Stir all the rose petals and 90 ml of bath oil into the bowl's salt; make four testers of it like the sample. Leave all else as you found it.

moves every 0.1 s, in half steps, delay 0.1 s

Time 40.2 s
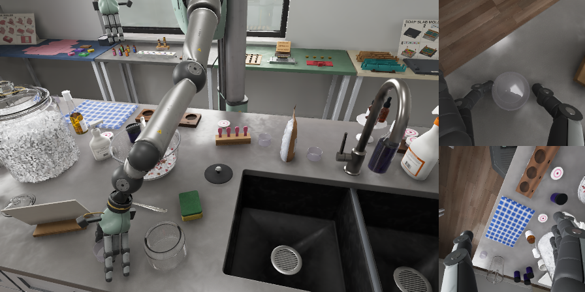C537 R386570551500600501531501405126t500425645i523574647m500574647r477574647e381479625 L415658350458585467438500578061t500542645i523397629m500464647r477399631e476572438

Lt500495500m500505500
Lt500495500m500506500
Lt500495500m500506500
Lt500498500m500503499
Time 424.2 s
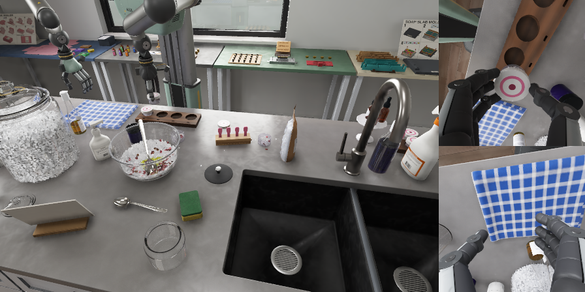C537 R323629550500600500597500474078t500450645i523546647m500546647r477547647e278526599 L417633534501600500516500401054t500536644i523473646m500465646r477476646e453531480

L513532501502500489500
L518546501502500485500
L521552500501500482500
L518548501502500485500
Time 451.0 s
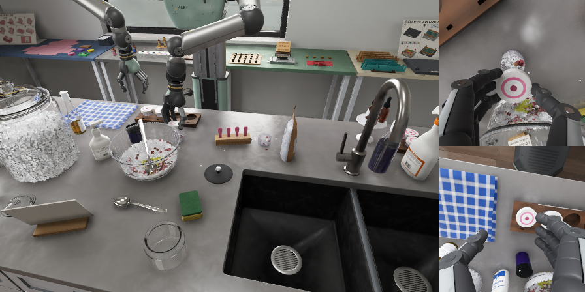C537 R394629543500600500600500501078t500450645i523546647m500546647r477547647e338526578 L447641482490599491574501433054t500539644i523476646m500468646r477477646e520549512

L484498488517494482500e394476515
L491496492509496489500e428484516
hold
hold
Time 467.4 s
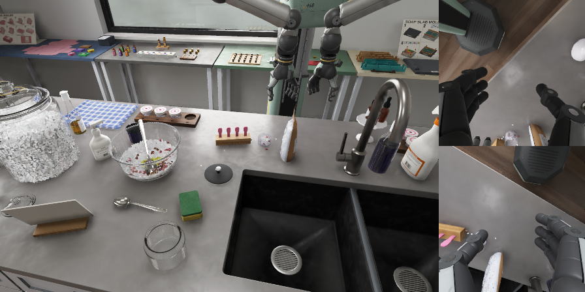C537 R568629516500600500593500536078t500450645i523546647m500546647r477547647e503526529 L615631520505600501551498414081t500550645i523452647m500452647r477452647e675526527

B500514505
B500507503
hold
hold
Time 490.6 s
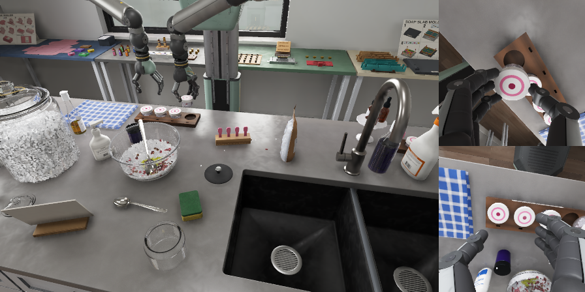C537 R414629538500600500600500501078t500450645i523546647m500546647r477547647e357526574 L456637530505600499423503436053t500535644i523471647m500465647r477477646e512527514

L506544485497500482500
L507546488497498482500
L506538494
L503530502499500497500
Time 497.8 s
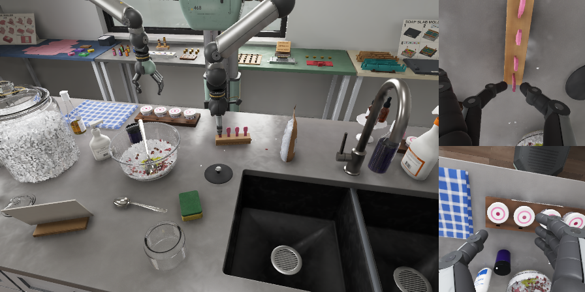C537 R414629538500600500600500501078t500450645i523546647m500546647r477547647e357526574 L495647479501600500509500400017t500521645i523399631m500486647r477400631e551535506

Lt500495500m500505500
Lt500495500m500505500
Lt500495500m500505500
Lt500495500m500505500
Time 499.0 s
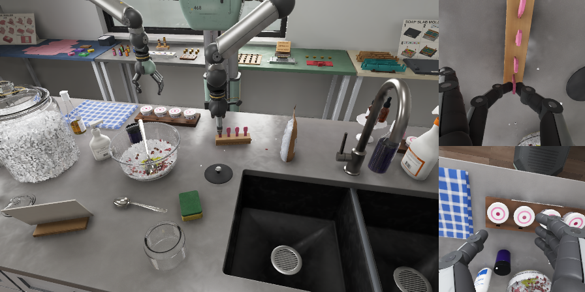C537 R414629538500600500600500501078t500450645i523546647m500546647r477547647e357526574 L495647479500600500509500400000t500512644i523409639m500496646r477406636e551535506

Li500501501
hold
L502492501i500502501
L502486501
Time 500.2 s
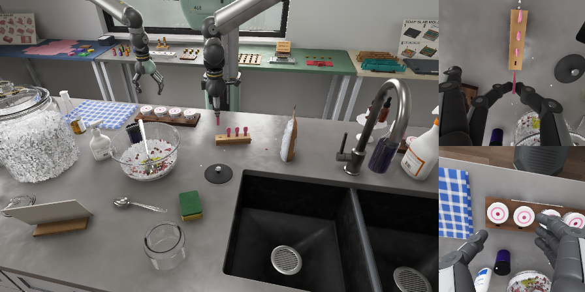C537 R414629538500600500600500501078t500450645i523546647m500546647r477547647e357526574 L491625483500600500505500400000t500512645i523416642m500496646r477414642e552521507

L431508566500514500500i500504502
L426512570500514500500i500506503
L425516572500514500500
L426516570500514500500
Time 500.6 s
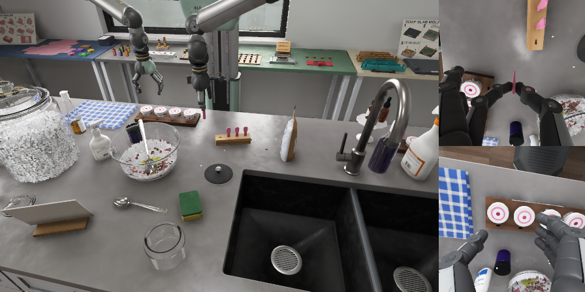C537 R414629538500600500600500501078t500450645i523546647m500546647r477547647e357526574 L476628496500600500496500400000t500512645i523419644m500496646r477414642e543523507

L426514570500516500500
L429516570499514502500e427514513
L444524556499512502500e435516515
L461532542502508501500
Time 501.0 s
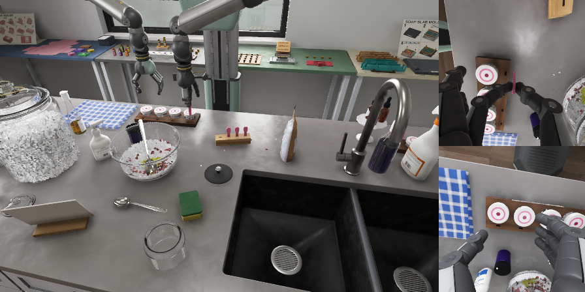C537 R414629538500600500600500501078t500450645i523546647m500546647r477547647e357526574 L459633512501600499484499401000t500512645i523421645m500496646r477414642e523527510

L482534522502504501500
L497530505
L503518502
hold
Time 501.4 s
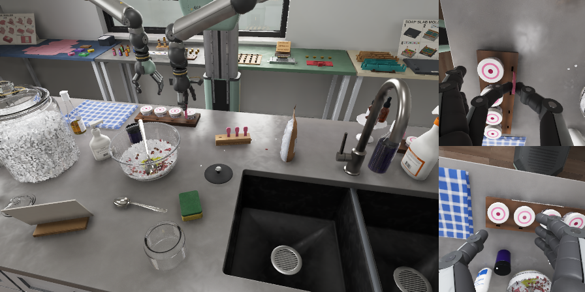C537 R414629538500600500600500501078t500450645i523546647m500546647r477547647e357526573 L456639514500600500482500402000t500512645i523421645m500496646r477414642e520532511

hold
hold
L505500503
L508502502
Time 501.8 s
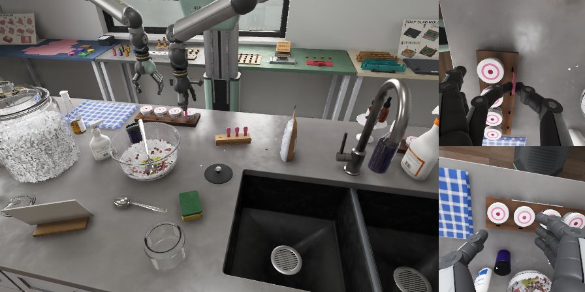C537 R414629538500600500600500501078t500450645i523546647m500546647r477547647e357526574 L456639515500600500482500402000t500512645i523421645m500496646r477413642e520532510

L512506503
L513508505
L509508505
L502506504
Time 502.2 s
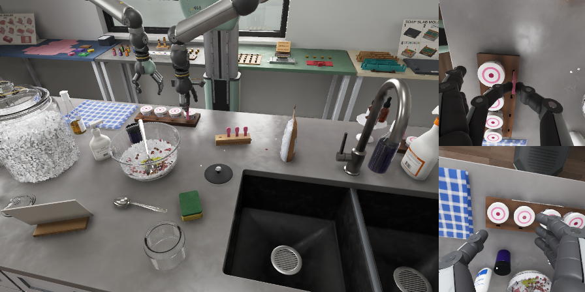C537 R414629538500600500600500501078t500450645i523546647m500546647r477547647e357526574 L458641515500600500482500402000t500512645i523421645m500496646r477413642e521533510

hold
L502500501
L502500501
hold
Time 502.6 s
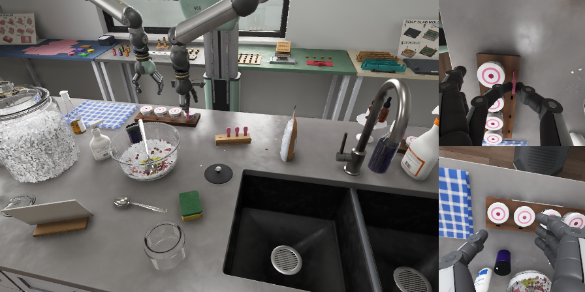C537 R414629538500600500600500501078t500450645i523546647m500546647r477547647e357526574 L458642515500600500482500402000t500512645i523421645m500496646r477413642e521534510

hold
hold
L501502503
L501504503
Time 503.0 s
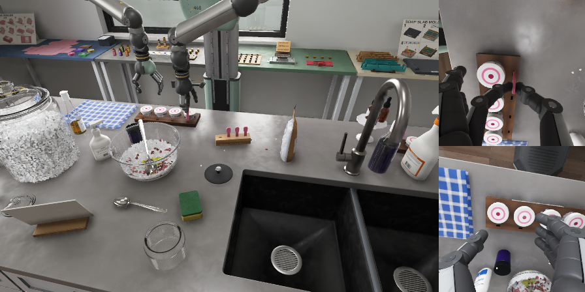C537 R414629538500600500600500501078t500450645i523546647m500546647r477547647e357526574 L457642515500600500482500402000t500512645i523421645m500496646r477413642e520534510

L501506503
L502506501
L502508501
L501510503
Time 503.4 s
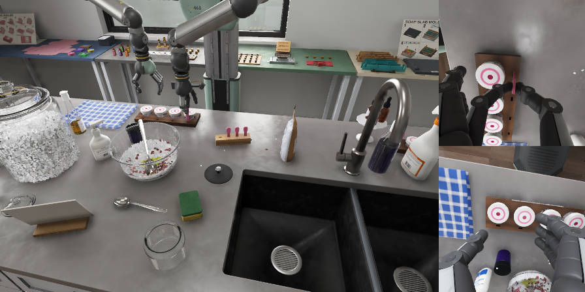C537 R414629538500600500600500501078t500450645i523546647m500546647r477547647e357526574 L457644515500600500483500402000t500512645i523421645m500496646r477413642e520535510

L502510504
L503510502
L505510503
L506510501
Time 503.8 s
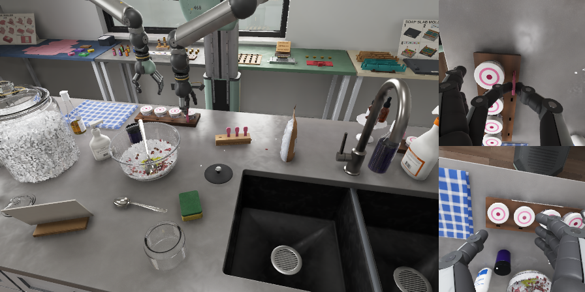C537 R414629538500600500600500501078t500450645i523546647m500546647r477547647e357526574 L457645515500600499482499402000t500512644i523421645m500496646r477413641e519536511

hold
hold
hold
L506504501500500500500
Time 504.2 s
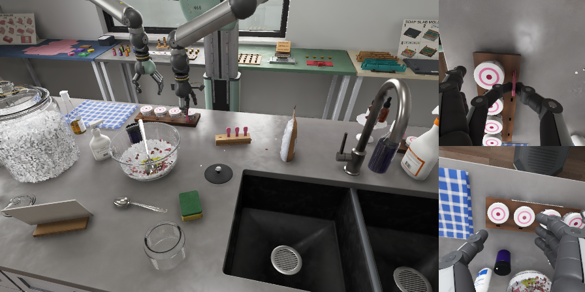C537 R414629538500600500600500501078t500450645i523546647m500546647r477547647e357526574 L457645515500600500482499402000t500512644i523421645m500496646r477413641e519536511

L505500503
L503492502
L501484503
L498480503
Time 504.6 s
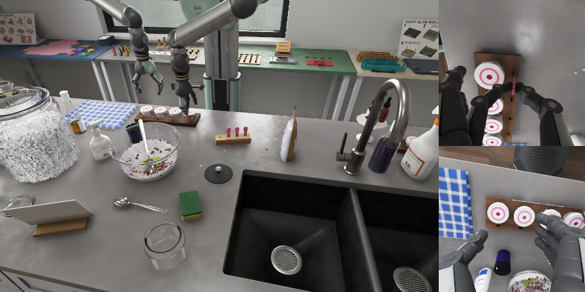C537 R414629538500600500600500501078t500450645i523546647m500546647r477547647e357526574 L457643515500600500482500402000t500512645i523421645m500496646r477413641e520535510

L498482503
L499488502
Li500501500m500512495
hold
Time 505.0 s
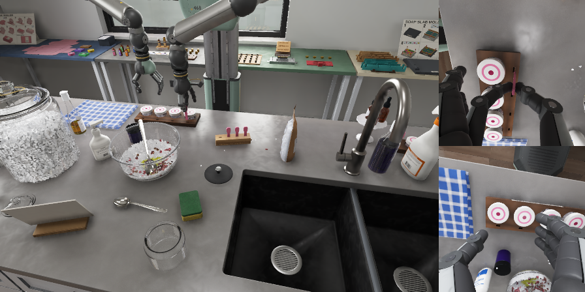C537 R414629538500600500600500501078t500450645i523546647m500546647r477547647e357526574 L456641515500600500482500402000t500512645i523421645m500496646r477413641e519534511

L503498502
hold
L505502503
L507504504
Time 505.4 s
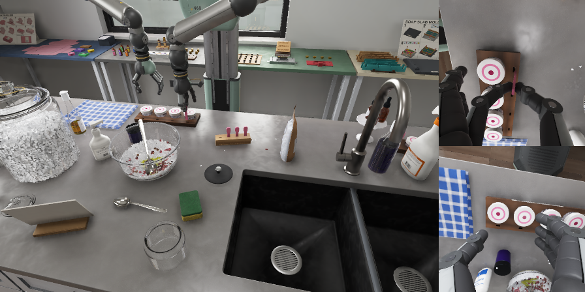C537 R414629538500600500600500501078t500450645i523546647m500546647r477547647e357526574 L456641515500600500482500402000t500513645i523422645m500496647r477413641e520534511

L510508503
L510510503
L505510503
L501506503
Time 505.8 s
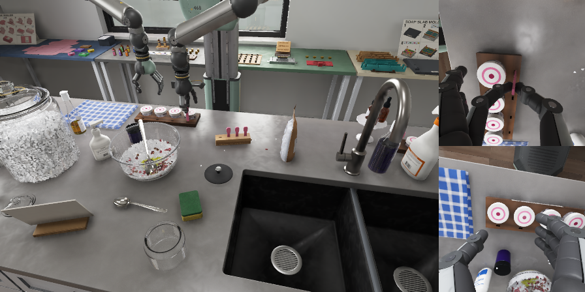C537 R414629538500600500600500501078t500450645i523546647m500546647r477547647e357526574 L457643516500600500482500402000t500513645i523422645m500496647r477413641e520535510

hold
L501500503
L503500502499500502500
hold
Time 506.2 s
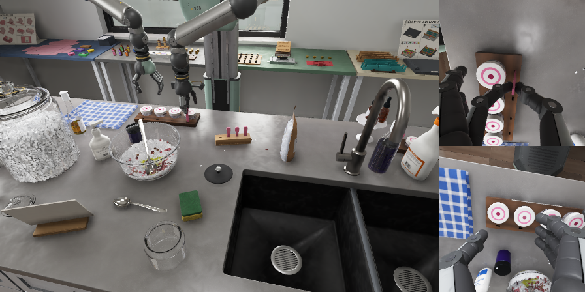C537 R414629538500600500600500501078t500450645i523546647m500546647r477547647e357526574 L457644516500600499482499402000t500513645i523422645m500496647r477413641e520536510

L503498502
hold
L499500502
L499502502
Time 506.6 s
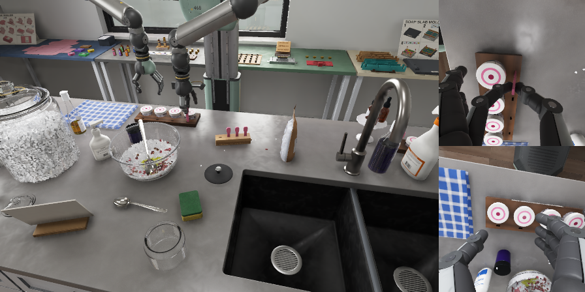C537 R414629538500600500600500501078t500450645i523546647m500546647r477547647e357526574 L457644516499600499482499402000t500513645i523422645m500496647r477413641e520536510

L499504502501500498500
L499504502
L501506503
L503508502
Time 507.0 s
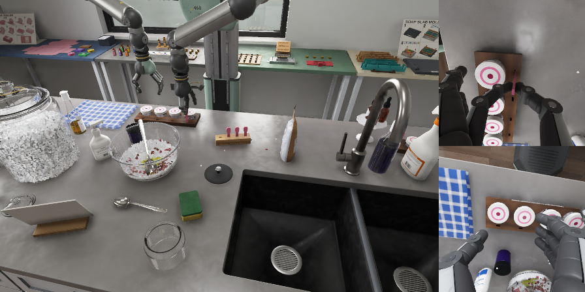C537 R414629538500600500600500501078t500450645i523546647m500546647r477547647e357526574 L456646516500600500482500402000t500513645i523422645m500496647r477413641e519537511

L502510501
L502510501
L503506502
L503504502
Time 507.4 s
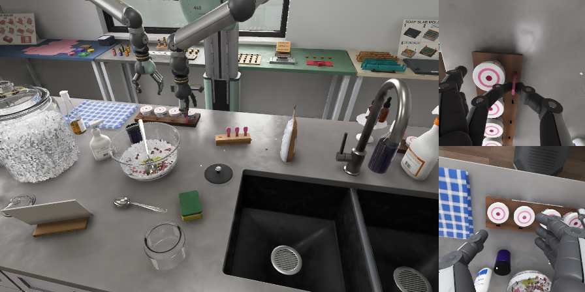C537 R414629538500600500600500501078t500450645i523546647m500546647r477547647e357526574 L456648516500600500482500402000t500513645i523422645m500496647r477413641e518538511

hold
hold
Lt500493497m500509496r500499499
Lt500498499m500503499r500499500
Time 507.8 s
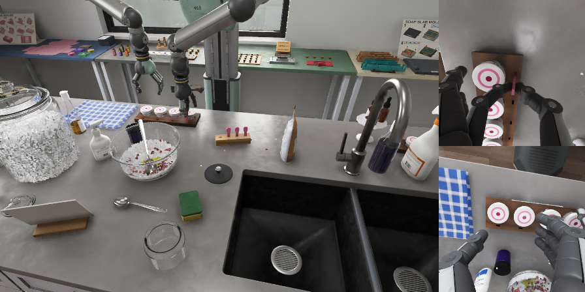C537 R414629538500600500600500501078t500450645i523546647m500546647r477547647e357526574 L456648516500600500482500402000t500513645i523422645m500496647r477414642e518538511

Lt500501500m500499500
Lr500499499
Lt500501500m500499500
Lt500501500r500501501
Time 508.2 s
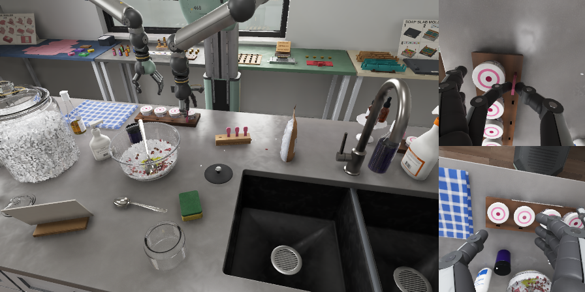C537 R414629538500600500600500501078t500450645i523546647m500546647r477547647e357526574 L456648516500600500482500402002t500514645i523422645m500494647r477414641e518538511

Lt500503500m500497500r500502502
Lt500508500i500492496m500491499r500495497
Lt500510500i500486493m500487499r500491494
Lt500512500i500486492m500486500r500489492
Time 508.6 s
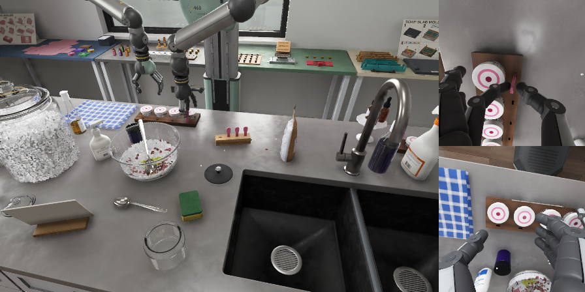C537 R414629538500600500600500501078t500450645i523546647m500546647r477547647e357526574 L456648516500600500482500402015t500520645i523415642m500487646r477410639e518538511

Lt500512500i500487491m500487500r500494495
Lt500510500i500488491m500489500r500496497
Lt500506500m500493500r500496496
Lt500502500i500494495
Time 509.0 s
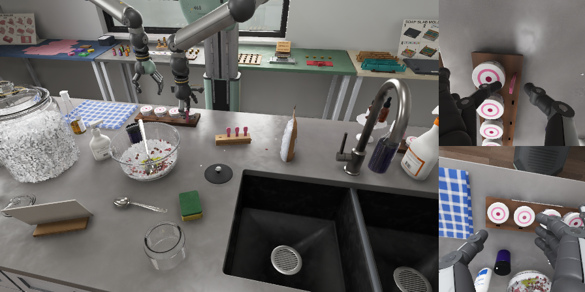C537 R414629538500600500600500501078t500450645i523546647m500546647r477547647e357526574 L456648516500600500482500402040t500531645i523400631m500473646r477405636e518538511

Lt500499500r500496497
Lt500498500r500495496
L503496502r500496497
L503482502r500496497
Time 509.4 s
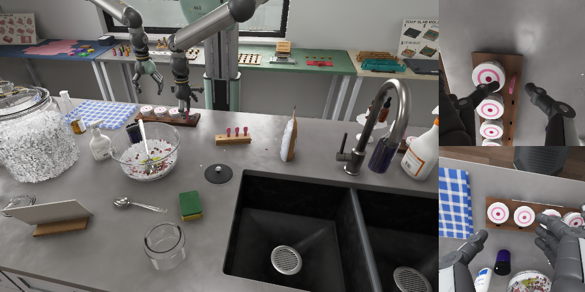C537 R414629538500600500600500501078t500450645i523546647m500546647r477547647e357526574 L456648516500600500482500402040t500530645i523398629m500472646r477402634e518538511

L504466500r500496496
L514454492500498500500
L528448479500496500500r500496496e530460488
L552460463500492500500r500496496e550464485
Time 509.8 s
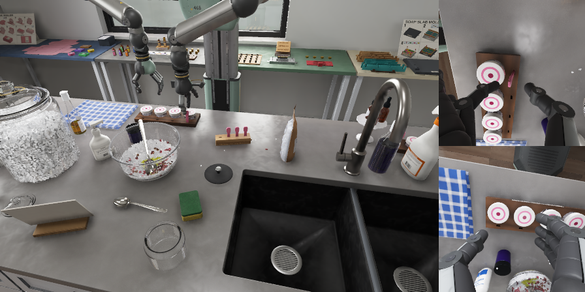C537 R414629538500600500600500501078t500450645i523546647m500546647r477547647e357526574 L459639514500600500484500401040t500530645i523398629m500472646r477402633e523532510

L571476449500490500500r500493494
L583484442500488500500
L584484440500486500500r500496496
L580486442500488500500r500499499
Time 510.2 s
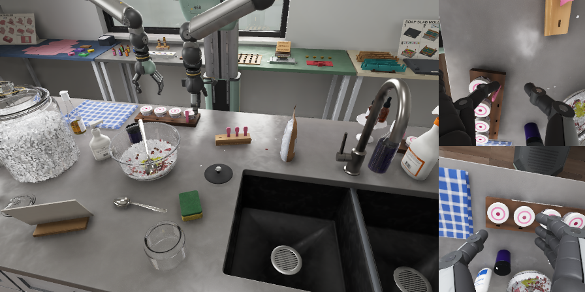C537 R414629538500600500600500501078t500450645i523546647m500546647r477547647e357526574 L475635501500600500493500400040t500530645i523398629m500472646r477397629e539528507

L581486441501488498500
L580484442501488498500r500497497
L578484441500488500500r500497497e558484504
L577486443500488500500
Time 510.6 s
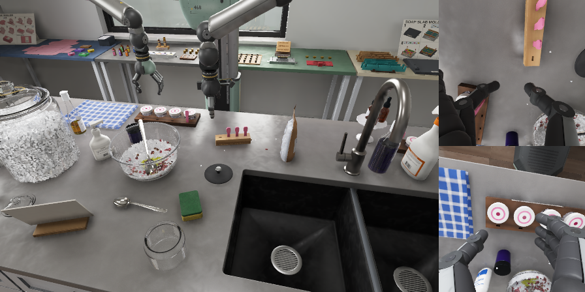C537 R414629538500600500600500501078t500450645i523546647m500546647r477547647e357526574 L490632490500600500501500400040t500530645i523398629m500472646r477399631e551526506

L569486450500488500500
L551488465500492500500
L531494479498496499500
L514498492
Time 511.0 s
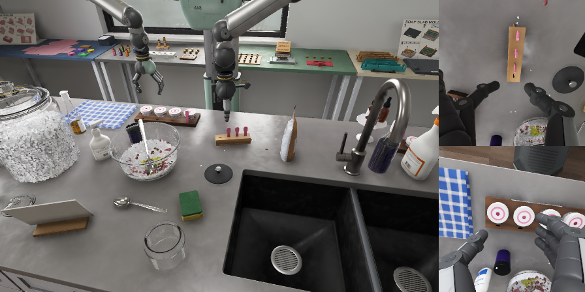C537 R414629538500600500600500501078t500450645i523546647m500546647r477547647e357526574 L504630480500600500508500400040t500530645i523398629m500472646r477399631e562523508

L504498500500498500500
hold
L501498503
L501502503t500498500m500501500r500498498
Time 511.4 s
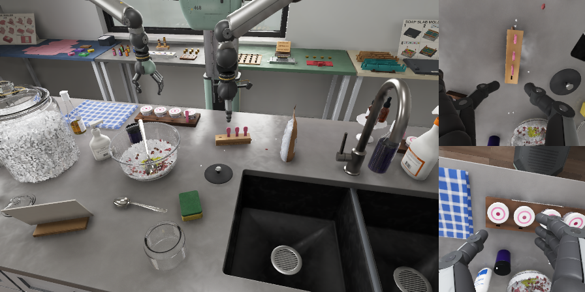C537 R414629538500600500600500501078t500450645i523546647m500546647r477547647e357526574 L504629479500600500509500400040t500530645i523398629m500472646r477399631e563523508

L501516503t500495500m500505500
L501534503t500495500
L499550502t500495500m500505500
L498560503t500495500m500505500
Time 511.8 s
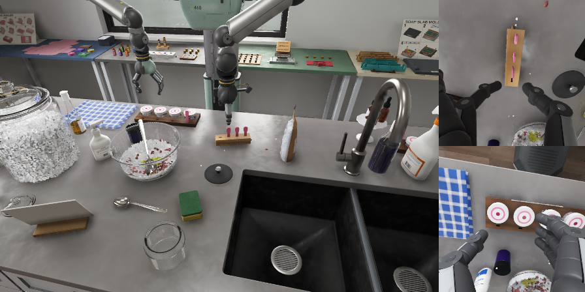C537 R414629538500600500600500501078t500450645i523546647m500546647r477547647e357526574 L504635479500600500509500400032t500526645i523398629m500476646r477400631e562526508

L500554504t500495500m500505500
L501540503t500495500m500505500
L502524504t500495500m500505500
L502514504t500495500m500505500
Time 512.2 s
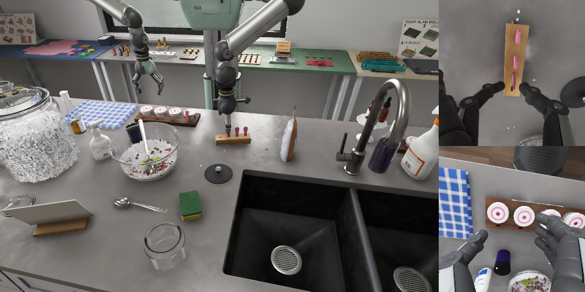C537 R414629538500600500600500501078t500450645i523546647m500546647r477547647e357526574 L504646479500600500509500400020t500520645i523398629m500482646r477400631e559534507

L502506501t500495500m500505500
Lt500495500m500505500
Lt500495500m500505500
L501498503t500495500m500505500
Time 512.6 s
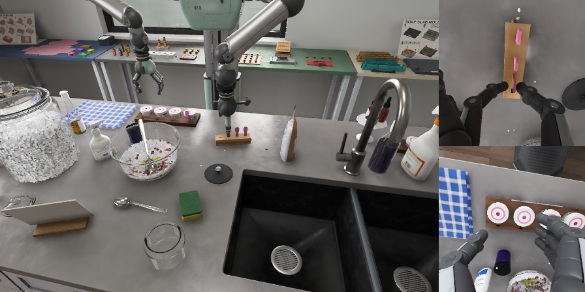C537 R414629538500600500600500501078t500450645i523546647m500546647r477547647e357526574 L504647479500600500509500400009t500515645i523398629m500488647r477400631e559534507

Lt500495500m500505500
Lt500495500m500505500
Lt500495500m500505500
Lt500498499i500500501m500504498r500498498
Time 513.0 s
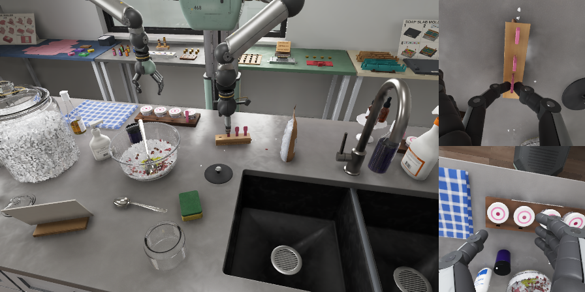C537 R414629538500600500600500501078t500450645i523546647m500546647r477547647e357526574 L504647479500600500509500400001t500511646i523398629m500492647r477400631e559534507

Lt500495497i500503503m500508495r500500499
Lt500492495i500506505m500513493r500504503
Lt500492496i500506505m500512494r500506505
Li500506505r500505504
